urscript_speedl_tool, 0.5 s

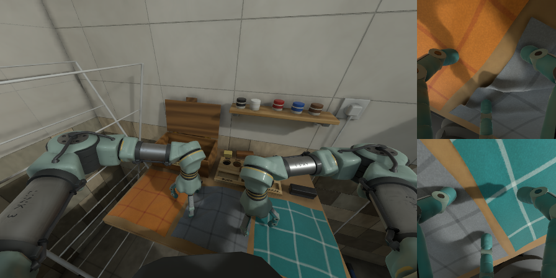R 161 508 251, 14 99 -4, 23 -7 -97, 85, tips 0 -50 147, 44 25 147, -44 25 147. L -87 512 339, -13 99 3, 66 7 75, 95, tips 0 55 148, 41 -23 147, -55 -33 148. Base. Head -3 33. Camera 532, 0 55 84, 100 0 0

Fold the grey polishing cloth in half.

speedl(in_tool([0.000, -0.001, 0.000, 0.00, 0.00, 0.00]), a=5) # right
rq_move(102) # right
set_thumb([0.000, 0.000, 0.000]) # right
set_index([0.000, 0.000, 0.000]) # right
set_middle([0.000, 0.000, 0.000]) # right
speedl(in_tool([0.001, 0.000, 0.000, 0.00, 0.00, 0.00]), a=5) # left
rq_move(48) # left
set_thumb([0.000, 0.042, -0.002]) # left
set_index([0.050, -0.028, 0.000]) # left
set_middle([-0.048, -0.028, -0.006]) # left
set_base([0.000, 0.000, 0.000])
set_head([0.00, 0.00])
